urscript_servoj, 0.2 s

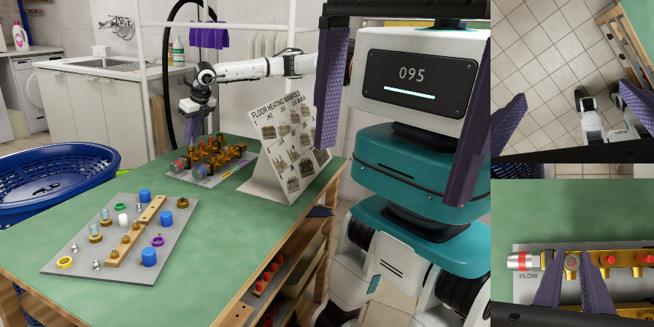R joints 111 114 -113 95 -116 76 -120, 258 -722 905, 10 -33 -94, -96 -28 0, 20. L joints 115 32 -81 79 -72 115 -127, 474 183 1207, 0 0 -100, 0 -100 0, 128. Torso joints 389. Base. Camera 737 354 1328, -51 -76 -41, -83 55 1
servoj([1.9318, 1.9842, -1.9773, 1.6602, -2.0199, 1.3247, -2.0968]) # right
rq_move(215) # right
servoj([2.0096, 0.5517, -1.4152, 1.3787, -1.2503, 2.0066, -2.2131]) # left
rq_move(0) # left
set_torso([0.389])
set_base([0.000, 0.000, 0.0000])

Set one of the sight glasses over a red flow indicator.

servoj([1.9310, 1.9863, -1.9814, 1.6604, -2.0201, 1.3203, -2.0962]) # right
rq_move(179) # right
servoj([2.0100, 0.5504, -1.4152, 1.3772, -1.2503, 2.0071, -2.2131]) # left
set_base([0.000, 0.000, 0.0003])
